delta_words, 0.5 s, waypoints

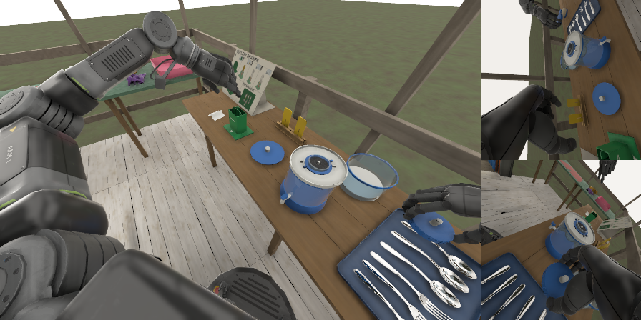R 415 369 127, 0 100 0, -75 0 66, 67, tips 15 8 124, 21 89 126, 4 90 125, -12 84 121, -27 86 109. L -49 244 517, 27 80 54, -90 0 44, 45, tips 15 -6 125, 15 -87 126, 6 -44 74, -10 -41 65, -22 -39 60. Base. Head 24 45. Camera 576, -2 75 67, 100 3 0

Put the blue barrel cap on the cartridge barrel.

R left 116 up 28 away 130 ccw 34 close 15t500520498i499490500m500492499r500497500l500500500 L down 1 away 1 tipaway 0t500500500i500500500m500500500r500500499l500500500 B500500500
